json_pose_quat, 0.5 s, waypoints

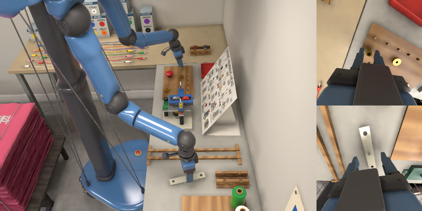R 438 -370 58, 0 0 -100, 24 -97 0, 68. L 404 461 44, 16 5 -99, 26 -96 0, 32. Base. Camera 453 -1087 1175, -10 71 -69, 99 6 -9
{"right": {"position": [0.438, -0.370, 0.058], "rotation": [0.002, -0.993, -0.122, 0.001], "gripper": 0.068}, "left": {"position": [0.404, 0.461, 0.044], "rotation": [0.012, -0.988, -0.132, -0.084], "gripper": 0.032}, "base": [0.000, 0.000, 0.000]}

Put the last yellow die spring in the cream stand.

{"right": {"position": [0.437, -0.370, 0.058]}, "left": {"position": [0.403, 0.461, 0.032], "rotation": [0.012, -0.988, -0.132, -0.085], "gripper": 0.008}}
